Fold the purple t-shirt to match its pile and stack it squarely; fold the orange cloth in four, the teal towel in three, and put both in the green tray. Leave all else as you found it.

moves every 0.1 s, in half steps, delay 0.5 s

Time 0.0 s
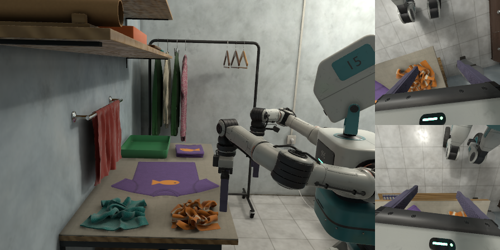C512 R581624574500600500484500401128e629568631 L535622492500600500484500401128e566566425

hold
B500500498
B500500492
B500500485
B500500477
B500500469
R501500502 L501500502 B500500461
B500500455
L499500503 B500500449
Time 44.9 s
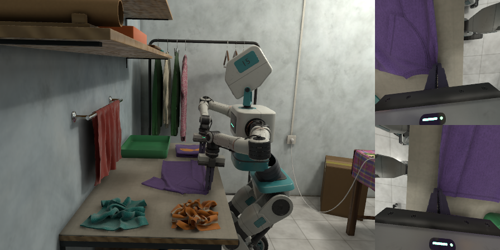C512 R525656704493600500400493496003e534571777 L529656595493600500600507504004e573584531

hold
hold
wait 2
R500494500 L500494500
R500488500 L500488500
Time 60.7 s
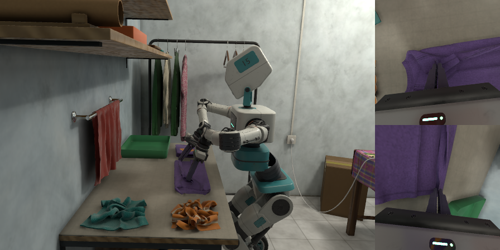C512 R491655703443582501418443497004e531575774 L504654617463593500497499600004e545580544

hold
hold
hold
hold
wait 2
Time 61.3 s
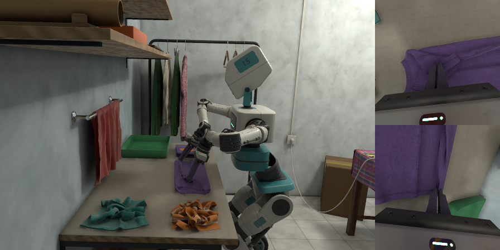C512 R491655703443582501418443497004e531575774 L505655617462593500497499600004e545581544

hold
hold
hold
hold
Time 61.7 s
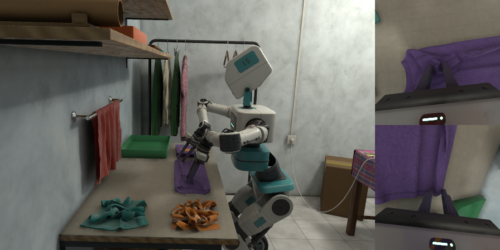C512 R491655703443582501418443497028e531575774 L505655617462593500497499600032e545581544

hold
hold
hold
hold
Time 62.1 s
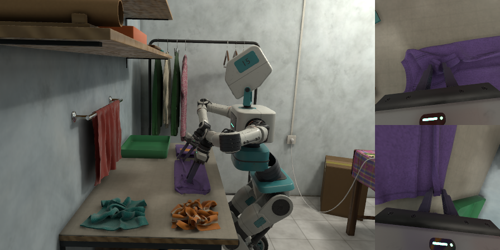C512 R491655703443582501418443497028e531575774 L505655617462593500497499600032e545581544

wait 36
R504500500499502498500 L502498499499502498500
R512500500499504494500 L503494501498506497500
R519496500498506492500 L504488502498510497500
R521492499495510491500 L502484503497512495500
R519490500494512490500 L503480505494514494500
R514488501496510489500 L504480507494514494500
R507486500496510489500 L504480507496514493500
R503482501496510489500 L502478508496514493500e494478506
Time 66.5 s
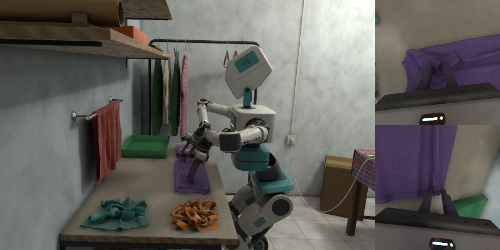C512 R494655703446584501416446500028e531575774 L505653617464593501501500600032e545580544

R500480500496510489500 L504476514496514493500
R500474500494510490500 L503474521496514493500
R500470500493510488500 L504472530496514493500
R500468500496510489500 L505472539495514491500
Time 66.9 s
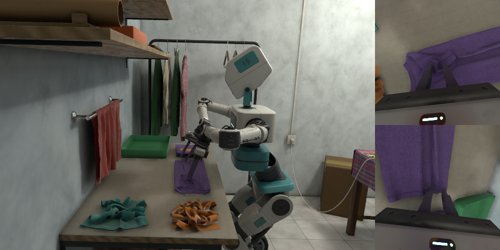C512 R497652703453588502412453509028e532573774 L506649618468595501512503599032e544577545

R500464500496510489500e505476497 L502470546496514493500
R500464500496510489500 L501470548496514493500
R500468500496508493500 L501474541497510495500
R500478500497506495500 L501482529498508497500
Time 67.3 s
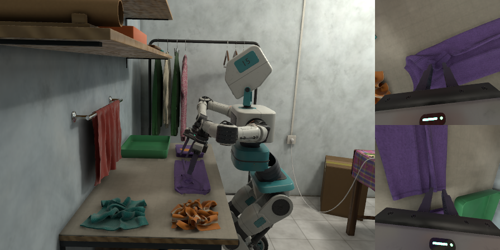C512 R497647703461592501409462517028e533570775 L507643623473596501523505597032e540572549

R499488498 L500492516
hold
R500500500
hold
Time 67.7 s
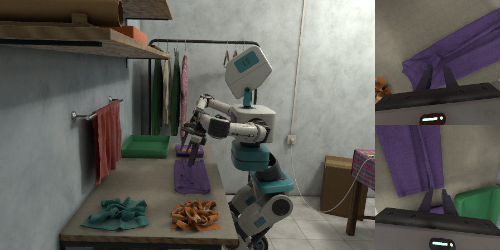C512 R497639703468595500408469525028e534566775 L507637632478598500532507594032e533568558

R501500502 L500500500
R508500502499506498500 L496500500500498500500
R515500502497512499500 L489500502501496497500
R526502501496516500500 L484500505500496496500
R535502500495522499500 L480500510500494496500
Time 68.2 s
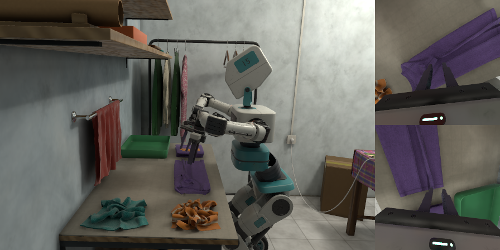C512 R497638703469595500408470526028e534566775 L507636634479598500534507594032e531567560

R540502501493526497500 L477500516501492495500
R540502501493530497500 L474502523501492495500
R540504501492530498500 L473502528501492495500
R539506500491530496500 L475502532501492495500
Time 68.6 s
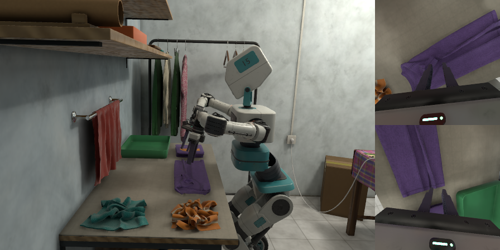C512 R500638703470595501410471534028e535566776 L505636635481598500532507595032e530567561

R536506502491530496500 L476502533501490495500
R533506501493530497500e501494497 L474502539500490496500e476494545
R531508500493530497500 L473502549500492496500e476492554
R526508501493530497500 L472504559501492495500
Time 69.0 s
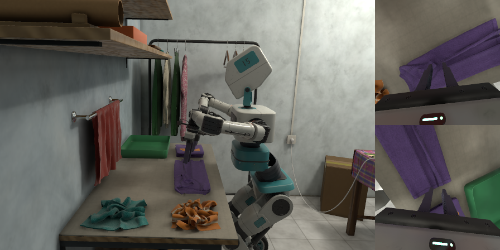C512 R509638703471596502419475554028e535566776 L500636639485599499526505596032e526568567

R523508500491530496500 L471506569501492495500
R519508500491530496500 L473508579501492495500
R516508500492530498500 L476510584501492495500
R513510499493530497500 L479512585501490495500
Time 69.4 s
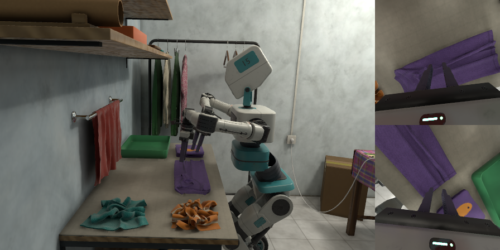C512 R516640703473596502431479570028e536565777 L495637647489599498521504598032e523567574

R511514498493530497500 L485512579501490495500
R509518499492530498500 L491514573501492495500
R508520498492530498500 L497518569502492496500
R508522498492530498500e497508499 L501520567502492496500
